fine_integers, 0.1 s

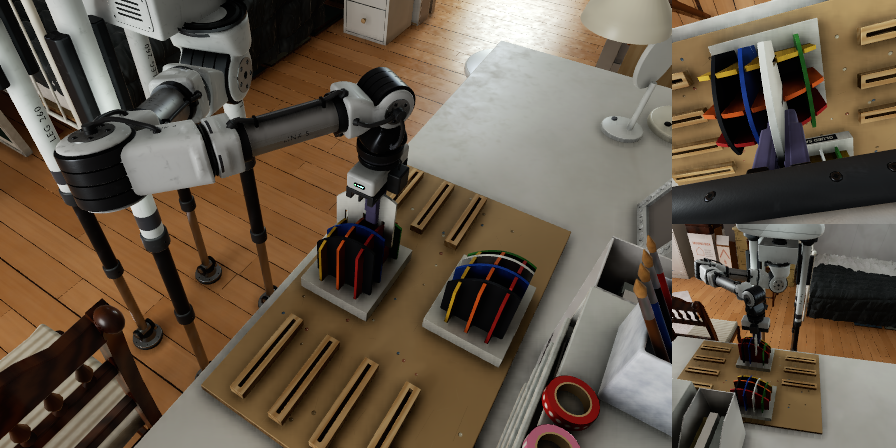R 590 -50 171, 0 0 -100, 4 100 0, 4. Base. Camera 828 -584 773, -34 59 -73, 86 51 1
59050,-5013,17077,-677,-31407,-48,420,0,0,0

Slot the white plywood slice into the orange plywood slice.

59099,-4990,16791,-689,-31383,-55,21,-9,7,0
